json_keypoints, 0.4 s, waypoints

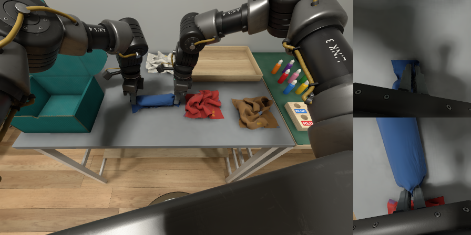R 542 -122 26, -8 19 -98, 97 -21 -12, 7. L 583 60 26, -8 15 -99, 97 -22 -11, 6. Base. Head -14 55. Camera 120 -18 514, 56 -14 -82, -24 -97 0
{"right": {"points": [551.1, -144.1, 143.2, 528.8, -118.7, 27.2, 554.7, -124.3, 24.1]}, "left": {"points": [593.4, 41.7, 144.1, 596.1, 56.7, 24.4, 570.9, 62.3, 27.3]}, "base": [0.0, 0.0, 0.000], "head": [-0.243, 0.961]}

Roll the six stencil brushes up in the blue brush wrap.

{"right": {"points": [566.8, -155.7, 137.4, 565.1, -130.3, 19.5, 589.2, -135.5, 20.6]}, "left": {"points": [608.8, 29.5, 138.4, 630.9, 46.2, 20.9, 606.9, 51.4, 19.8]}, "base": [-0.3, 0.0, 0.000]}
